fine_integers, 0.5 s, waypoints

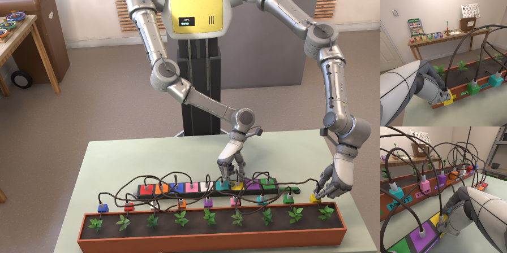R 698 111 49, 45 23 -86, 50 -87 3, 12, tips 15 31 134, 17 70 135, 7 48 76, -11 44 69. L 826 358 120, 1 -46 -89, -100 0 -1, 0, tips 16 -37 136, 17 -59 137, 7 -48 68, -11 -46 60. Base. Camera 1483 -14 995, -76 -3 -65, 1 100 -6
69803,11094,4947,-28244,-7636,-7856,1219,1529,3083,13432,1660,7048,13505,722,4795,7572,-1072,4430,6931,82624,35776,11953,19584,-19556,4953,35,1619,-3700,13554,1740,-5882,13652,716,-4828,6780,-1096,-4629,5992,0,0,0

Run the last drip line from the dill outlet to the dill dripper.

70028,10841,6439,-28296,-7678,-7847,209,1590,3649,13333,1681,6679,13462,622,4722,8047,-1075,4368,7040,82513,35692,11106,19608,-19657,5026,0,2122,-7620,11755,2531,-2127,11662,715,-4752,6825,-1094,-4616,6022,13,14,0
